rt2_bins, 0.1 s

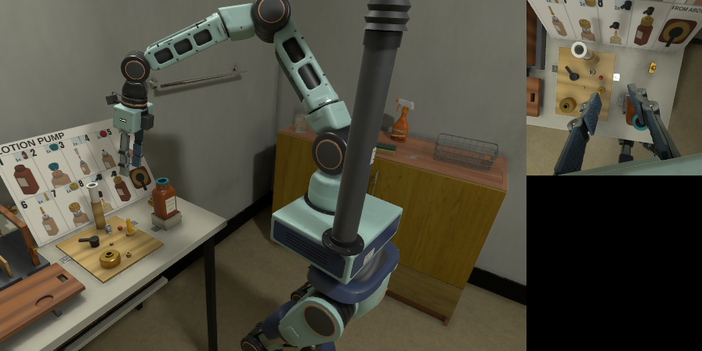R 520 304 216, 18 11 -98, 51 -86 0, 49. Camera -319 672 622, 59 -67 -45, -73 -68 4

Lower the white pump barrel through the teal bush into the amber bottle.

0 138 143 128 134 120 131 165
